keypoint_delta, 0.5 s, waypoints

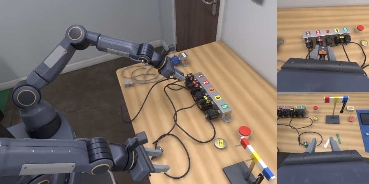R -23 611 323, 66 71 26, 37 -1 -93, 46. L 107 686 794, 70 71 2, 3 0 -100, 27. Camera 835, -10 69 72, 99 15 0

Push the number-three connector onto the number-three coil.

R500500500500500499500500499 L588535446499498566492498510
